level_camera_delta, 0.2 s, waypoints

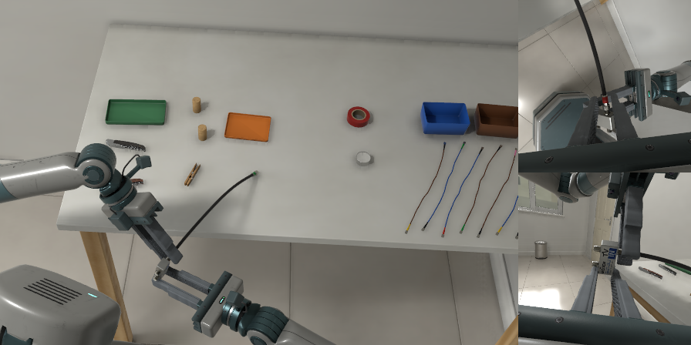R -159 1283 710, -87 8 49, 49 1 87, 24. L -140 1238 734, 53 79 -30, 69 -61 -38, 24. Camera 1383, 3 79 61, 100 -4 0

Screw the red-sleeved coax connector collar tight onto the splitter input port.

R500500500500500500476 L499500502531500556500
